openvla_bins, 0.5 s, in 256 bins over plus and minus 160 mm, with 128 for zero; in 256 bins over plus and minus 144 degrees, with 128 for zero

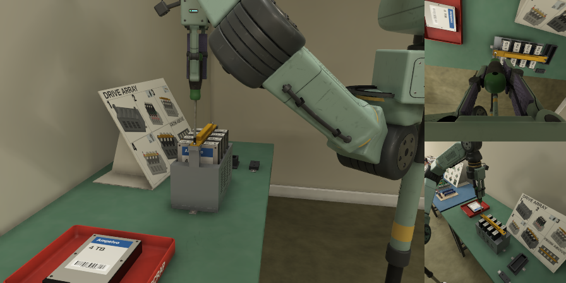R -36 -152 753, -2 96 29, 7 -29 95, 31. Base. Camera 385, 1 -96 -27

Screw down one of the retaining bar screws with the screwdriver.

126 128 127 127 180 144 2 128 128 128
